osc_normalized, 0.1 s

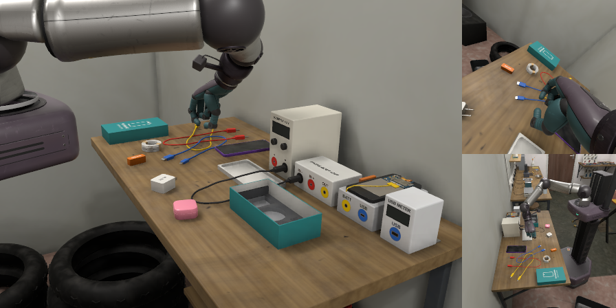R 545 79 94, -13 2 -99, 13 99 0, 11, tips 17 28 106, 18 65 108, 6 44 74, -10 40 66, -21 40 59. Base. Camera -146 -692 408, 67 65 -35, 70 -72 0

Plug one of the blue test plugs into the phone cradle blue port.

[0.001, 0.062, -0.070, 0.000, -0.001, 0.093, 0.77, 0.000, 0.000, 0.000, 0.000, 0.000, 0.000, 0.000, 0.000, 0.000, 0.000, 0.000, 0.000, 0.000, 0.000, 0.000, 0.000, 0.000, 0.000]
